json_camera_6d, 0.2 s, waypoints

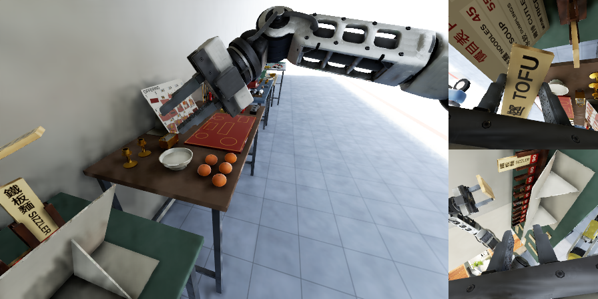R -79 -52 283, -77 63 1, 53 64 56, 30. L -405 32 254, 49 58 65, -60 -33 73, 49. Base. Camera 498, 0 -86 -51
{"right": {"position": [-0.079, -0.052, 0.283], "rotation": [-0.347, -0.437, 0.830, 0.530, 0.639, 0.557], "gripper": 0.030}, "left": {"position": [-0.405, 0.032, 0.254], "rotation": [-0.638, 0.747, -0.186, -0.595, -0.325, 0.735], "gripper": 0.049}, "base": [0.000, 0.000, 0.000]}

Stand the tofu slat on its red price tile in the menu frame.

{"right": {"position": [-0.085, -0.048, 0.282], "rotation": [-0.371, -0.477, 0.797, 0.518, 0.605, 0.604], "gripper": 0.030}, "left": {"position": [-0.338, 0.028, 0.258], "rotation": [-0.650, 0.758, -0.060, -0.510, -0.376, 0.773], "gripper": 0.036}, "base": [0.000, 0.000, 0.000]}
